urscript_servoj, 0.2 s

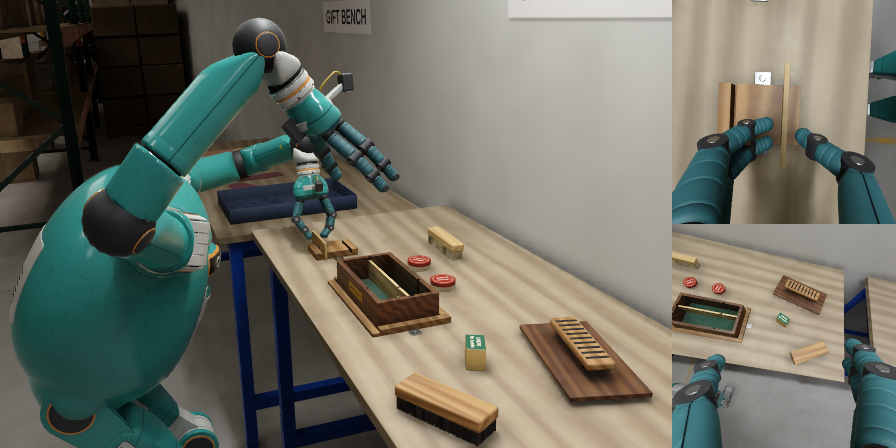R joints 104 134 -33 98 -60 98 -95, 351 -492 360, 57 1 -82, 22 -97 14, 126, tips 0 -75 146, 12 74 147, -12 74 147. L joints 86 71 -36 119 -80 93 -111, 449 160 52, 2 -29 -96, -100 -2 -1, 23, tips 0 21 145, 12 -20 147, -12 -20 147. Torso joints 368. Base. Camera 52 -1407 594, 26 91 -31, 96 -29 -4
servoj([1.8230, 2.3403, -0.5729, 1.7146, -1.0440, 1.7084, -1.6623]) # right
rq_move(0) # right
set_thumb([0.000, -0.075, 0.146]) # right
set_index([0.012, 0.074, 0.147]) # right
set_middle([-0.012, 0.074, 0.147]) # right
servoj([1.5050, 1.2460, -0.6300, 2.0795, -1.3952, 1.6208, -1.9350]) # left
rq_move(208) # left
set_thumb([0.000, 0.021, 0.145]) # left
set_index([0.012, -0.020, 0.147]) # left
set_middle([-0.012, -0.020, 0.147]) # left
set_torso([0.368])
set_base([0.000, 0.000, 0.0000])

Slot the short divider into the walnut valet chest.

servoj([1.4829, 1.2450, -0.6370, 2.0870, -1.4159, 1.6037, -1.9411]) # left
rq_move(207) # left
set_base([0.000, 0.000, 0.0002])
